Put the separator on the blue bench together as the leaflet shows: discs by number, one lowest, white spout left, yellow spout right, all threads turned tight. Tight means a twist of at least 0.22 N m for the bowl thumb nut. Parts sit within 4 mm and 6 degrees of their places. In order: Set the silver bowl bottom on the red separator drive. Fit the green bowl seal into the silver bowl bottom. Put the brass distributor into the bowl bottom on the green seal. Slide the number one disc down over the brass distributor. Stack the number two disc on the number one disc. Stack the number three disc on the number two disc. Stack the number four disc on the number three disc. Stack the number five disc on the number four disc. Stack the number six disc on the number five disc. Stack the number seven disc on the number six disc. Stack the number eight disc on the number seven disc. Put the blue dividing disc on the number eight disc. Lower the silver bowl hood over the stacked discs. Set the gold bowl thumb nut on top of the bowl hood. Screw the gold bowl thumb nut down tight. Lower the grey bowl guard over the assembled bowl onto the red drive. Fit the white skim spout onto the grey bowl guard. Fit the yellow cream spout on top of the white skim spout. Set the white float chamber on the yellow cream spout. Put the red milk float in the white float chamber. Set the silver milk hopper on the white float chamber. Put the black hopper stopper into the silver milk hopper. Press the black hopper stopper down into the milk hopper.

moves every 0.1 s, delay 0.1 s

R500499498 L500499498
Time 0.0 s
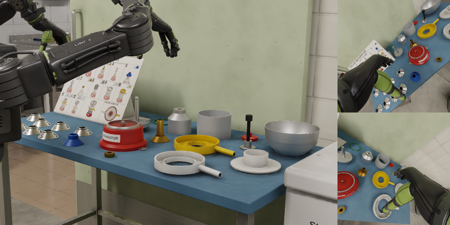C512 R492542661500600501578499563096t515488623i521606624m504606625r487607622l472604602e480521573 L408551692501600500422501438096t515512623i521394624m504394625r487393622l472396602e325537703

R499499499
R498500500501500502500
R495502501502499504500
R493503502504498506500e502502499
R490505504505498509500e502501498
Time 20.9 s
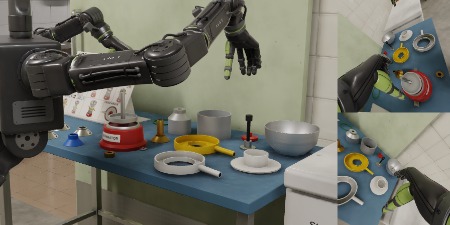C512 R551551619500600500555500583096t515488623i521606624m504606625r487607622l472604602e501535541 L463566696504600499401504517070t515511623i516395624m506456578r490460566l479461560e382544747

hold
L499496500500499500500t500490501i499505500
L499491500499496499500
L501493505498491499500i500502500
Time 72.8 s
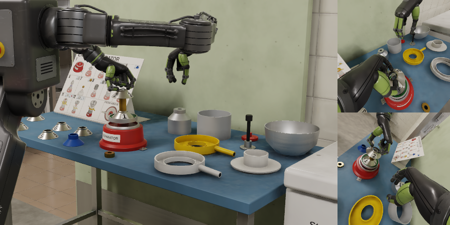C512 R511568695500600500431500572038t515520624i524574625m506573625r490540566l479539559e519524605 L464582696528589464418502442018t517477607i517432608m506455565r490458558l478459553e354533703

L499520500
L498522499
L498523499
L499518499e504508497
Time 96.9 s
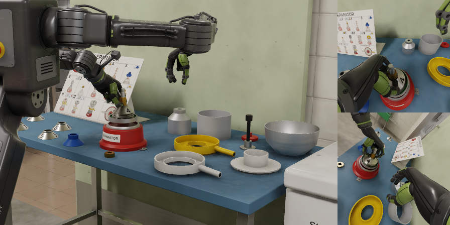C512 R511568695500600500431500572038t515520624i524574625m506573625r490540566l479539559e519524606 L465594697547588491483499402017t516476607i517432608m507455563r490457556l478458551e363546697

L498492499t499506501i499495500
L499486500t500503500i499495500m500501504r500502504l501502502e502489503
L499472500m500500506r500501503l500501502
L498461499t501501499i500497499m500500506r500502507l501502505
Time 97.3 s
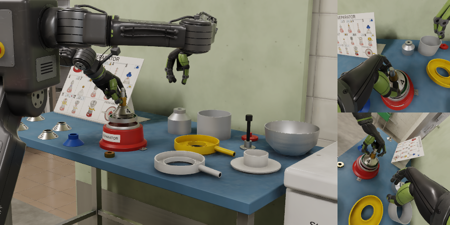C512 R511568695500600500431500572038t515520624i524574625m506573625r490540566l479539559e519524606 L465589697547588491483499402025t515481607i516426608m507456565r490458558l478459552e363544697

L496462500m500500506r500501504l500501504
L491473501m500501505r500500504
L479492506t500501500r500500502l500500502e484494507
L467510511501500500500r500500502e469502509
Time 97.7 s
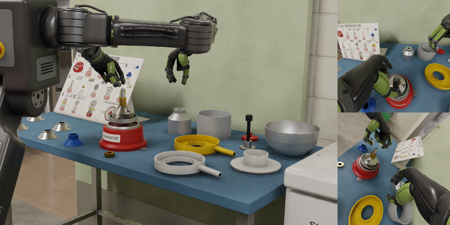C512 R511568695500600500431500572038t515520624i524574625m506573625r490540566l479539559e519524606 L462576697547588491483499402027t516482606i516424607m507457573r490459563l478461557e362537700

L456521514m500500501r500500502l501500502e458511508
L449526515r500500502e450513506
L447527517r500501501e447511503
L447526516r500501501l500500501e447509499
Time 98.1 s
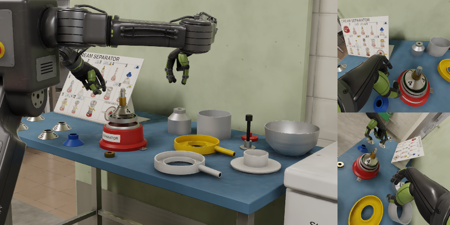C512 R511568695500600500431500572038t515520624i524574625m506573625r490540566l479539559e519524606 L443586704547588492483500402027t516483607i516424607m507457574r490459566l479461559e344540703

L448526516501501501500e447508495
L448527516e447507491
L447527517e448505487
L447526517e450501485
